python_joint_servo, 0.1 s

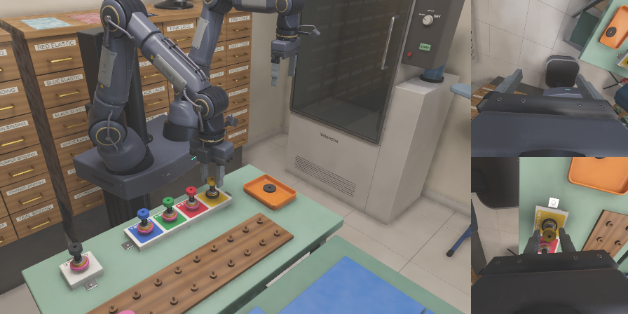R joints -48 31 -50 103 4 57 89, 439 -179 76, 0 0 -100, 100 2 0, 38. L joints -24 14 -11 78 -17 93 13, 443 214 259, 0 0 -100, 0 -100 0, 110. Torso joints 460. Base. Camera 928 -832 624, -46 73 -50, 84 54 1
right.servo_j([-0.843, 0.536, -0.877, 1.793, 0.064, 1.002, 1.552])
right.gripper.move(0.038)
left.servo_j([-0.414, 0.251, -0.194, 1.360, -0.295, 1.615, 0.223])
left.gripper.move(0.110)
torso.move(0.460)
base.move(0.000, 0.000, 0.000)

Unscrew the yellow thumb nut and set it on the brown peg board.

right.servo_j([-0.927, 0.595, -1.015, 1.791, 0.175, 1.016, 1.923])
left.servo_j([-0.414, 0.251, -0.193, 1.357, -0.295, 1.617, 0.223])
